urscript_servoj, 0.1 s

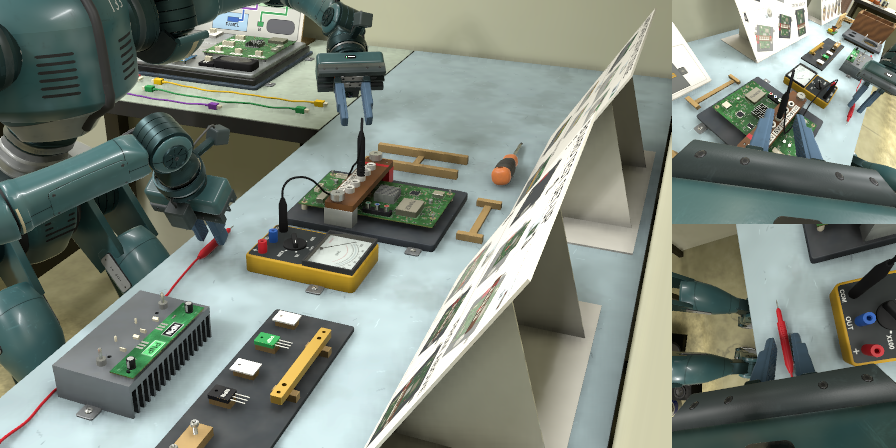R joints 65 34 -72 112 -91 76 146, 371 -12 827, -14 48 -87, 96 27 -1, 22. L joints 99 97 -104 127 114 -31 148, 425 273 937, 60 -63 -50, -72 -69 0, 28. Torso joints 290. Base. Camera 1192 -788 1413, -54 71 -46, 80 61 0
servoj([1.1314, 0.5992, -1.2482, 1.9535, -1.5915, 1.3235, 2.5515]) # right
rq_move(204) # right
servoj([1.7295, 1.6931, -1.8089, 2.2236, 1.9856, -0.5368, 2.5857]) # left
rq_move(190) # left
set_torso([0.290])
set_base([0.000, 0.000, 0.0000])

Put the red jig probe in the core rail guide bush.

servoj([1.1247, 0.5916, -1.2548, 1.9514, -1.6038, 1.3164, 2.5545]) # right
